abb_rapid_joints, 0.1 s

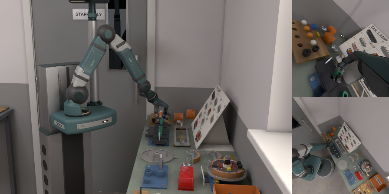R joints -71 21 129 -7 0, 201 461 58, 0 0 -100, 33 94 0, 13, tips 14 32 124, 24 59 125, 6 62 125. Torso joints 644. Base. Camera 1552 -785 627, -75 62 -23, 64 77 1
MoveAbsJ [-71.1,21.0,128.8,-6.9,0.4], vmax, fine, tool0;
g_MoveTo 13.4;
Set_thumb [14.0,31.7,124.4];
Set_index [24.0,58.6,125.5];
Set_middle [6.0,61.7,125.4];
Set_torso [644.5];
Set_base [0.0,0.0,0.0];

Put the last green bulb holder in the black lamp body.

MoveAbsJ [-71.2,21.2,128.6,-6.9,-0.3], vmax, fine, tool0;
g_MoveTo 0.0;
Set_thumb [14.2,41.9,121.5];
Set_index [22.9,53.4,123.9];
Set_middle [5.9,55.8,123.2];
Set_base [-0.1,0.0,0.0];
